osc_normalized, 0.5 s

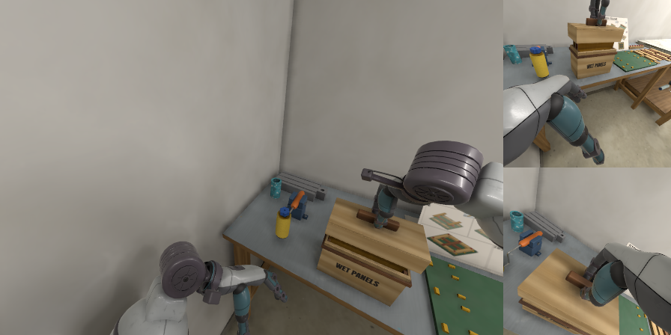R 567 -326 260, 0 0 -100, 89 -46 0, 12, tips 21 42 153, 30 75 154, 6 75 155. L 375 -11 98, -40 -41 -82, -78 62 7, 119, tips 21 14 152, 30 -130 154, 6 -130 154. Base. Camera 171 6 646, 86 6 -51, 7 -100 0

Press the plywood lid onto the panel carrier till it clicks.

[-0.007, 0.004, -0.208, 0.000, 0.000, 0.000, 1.00, 0.000, 0.000, 0.000, 0.000, 0.000, 0.000, 0.000, 0.000, 0.000, 0.000, 0.000, 0.000, 0.000, 0.000, 0.000, -1.00, 0.000, 0.000, 0.000, 0.000, 0.000, 0.000, 0.000, 0.000, 0.000, 0.000, 0.000, 0.000]
